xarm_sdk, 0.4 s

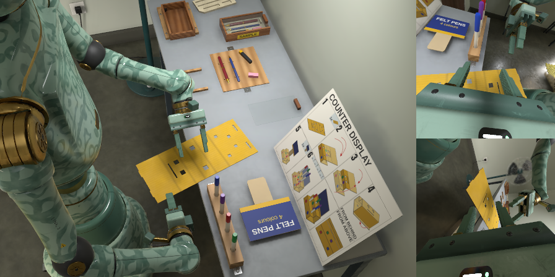R 307 -173 66, -6 94 -34, -3 34 94, 45. L 400 -32 112, 5 -82 -57, -100 -5 -1, 66. Base. Camera 300 -778 1268, 11 56 -82, 98 -19 0
right.set_servo_cartesian([307.3, -173.4, 66.2, 110.0, 0.3, -176.4])
right.set_gripper_position(347)
left.set_servo_cartesian([400.3, -32.3, 111.6, -179.3, -55.2, -87.6])
left.set_gripper_position(511)
base.move(0.0, 0.0, 0.0)

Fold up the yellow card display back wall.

right.set_servo_cartesian([308.0, -173.7, 31.2, 110.1, 0.4, -176.5])
left.set_servo_cartesian([400.7, -32.6, 76.4, -179.3, -55.2, -87.6])
base.move(0.1, 0.2, 0.0)
